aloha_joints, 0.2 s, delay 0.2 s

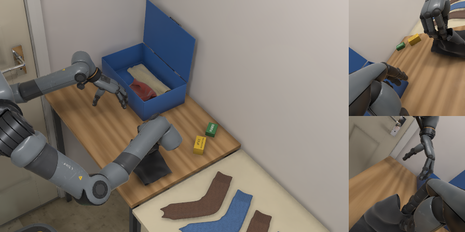R joints 29 31 -27 80 87 -72 -70, 564 -99 891, 1 25 -97, 1 97 25, 0, tips 15 36 123, 24 49 125, 6 50 125, -13 47 121. L joints 6 10 -18 110 17 -75 -6, 536 124 922, -1 -1 -100, -87 50 1, 96, tips 17 13 121, 29 -106 123, 6 -107 125, -18 -107 121. Torso joints 761. Base. Camera -67 -1134 2242, 42 57 -70, 84 -54 7
[0.096, 0.180, -0.321, 1.925, 0.289, -1.312, -0.096, 1.00, 0.017, 0.013, 0.121, 0.029, -0.106, 0.123, 0.006, -0.107, 0.125, -0.018, -0.107, 0.121, 0.509, 0.539, -0.473, 1.403, 1.526, -1.255, -1.222, 0.00, 0.015, 0.036, 0.123, 0.024, 0.049, 0.125, 0.006, 0.050, 0.125, -0.013, 0.047, 0.121, 0.761, 0.000, 0.000, 0.000]

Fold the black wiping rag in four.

[0.096, 0.180, -0.320, 1.924, 0.289, -1.312, -0.097, 1.00, 0.017, 0.013, 0.121, 0.029, -0.106, 0.123, 0.006, -0.107, 0.124, -0.018, -0.106, 0.121, 0.489, 0.538, -0.385, 1.277, 1.655, -1.311, -1.396, 0.00, 0.020, 0.065, 0.111, 0.022, 0.032, 0.117, 0.006, 0.041, 0.119, -0.013, 0.047, 0.121, 0.761, 0.000, 0.000, 0.000]
